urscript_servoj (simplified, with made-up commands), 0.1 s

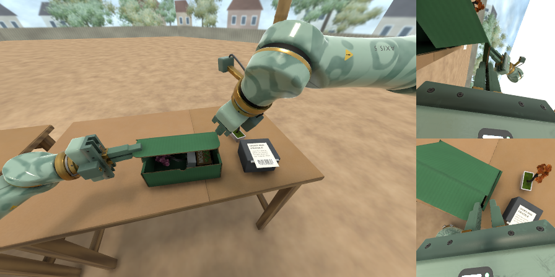R joints 132 44 -92 128 -126 94 22, 528 -119 946, 50 16 -85, 55 -82 17, 19. L joints 57 56 -42 113 -49 47 5, 527 109 912, 14 -99 -1, 1 0 100, 4. Torso joints 138. Base. Head -12 42. Camera 248 -18 1173, 73 -16 -67, -21 -98 0
right: servoj([2.3101, 0.7627, -1.5999, 2.2303, -2.2002, 1.6421, 0.3892])
right: rq_move(212)
left: servoj([0.9900, 0.9820, -0.7366, 1.9778, -0.8619, 0.8170, 0.0842])
left: rq_move(247)
set_torso([0.138])
set_base([0.000, 0.000, 0.0000])
set_head([-0.2106, 0.7322])

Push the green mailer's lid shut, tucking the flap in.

right: servoj([2.3070, 0.6764, -1.5908, 2.1287, -2.0970, 1.5862, 0.1282])
right: rq_move(184)
left: servoj([0.9058, 0.9067, -0.6593, 1.9148, -0.8886, 0.9189, -0.2819])
left: rq_move(248)
set_base([0.000, 0.000, 0.0004])
